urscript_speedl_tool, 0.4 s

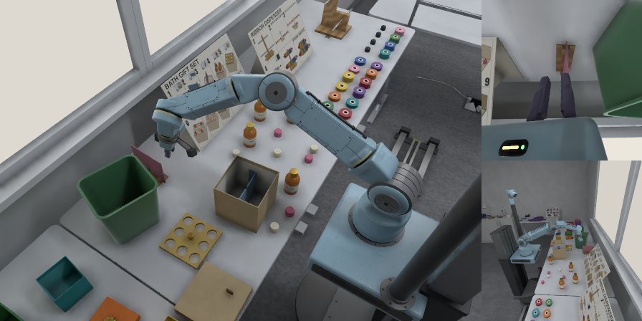R -235 917 814, -16 98 9, -35 2 -94, 18. Base. Camera 1093, 0 76 65, 100 -1 0

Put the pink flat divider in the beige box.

speedl(in_tool([-0.128, 0.017, 0.037, 0.08, -0.05, 0.62]), a=5)
rq_move(191)
set_base([0.000, 0.000, 0.000])
